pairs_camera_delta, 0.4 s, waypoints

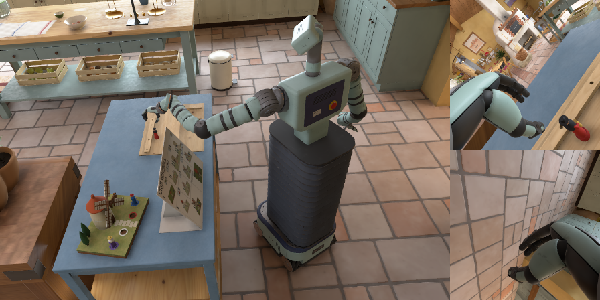R 875 -137 2314, 82 48 31, -14 -36 92, 30, tips 13 18 105, 17 61 105, 4 60 106. L -402 -165 1878, -21 67 71, 95 31 -1, 45, tips 12 -10 104, 18 -69 105, 4 -68 105. Base. Camera 2134, -6 -73 -68

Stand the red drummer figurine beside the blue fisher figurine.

R: position x=+0 y=+0 z=+0 thumb thumb_x=+0 thumb_y=+0 thumb_z=+0 index index_x=+0 index_y=-1 index_z=+0 | L: position x=+3 y=+37 z=+54 rotation rx=+0.1 ry=-4.0 rz=-3.2 grip=-1 thumb thumb_x=+0 thumb_y=-1 thumb_z=+0 index index_x=+0 index_y=+0 index_z=+0 middle middle_x=+0 middle_y=+0 middle_z=+0 | base forward=+0 left=+0 turn_left=+0.0
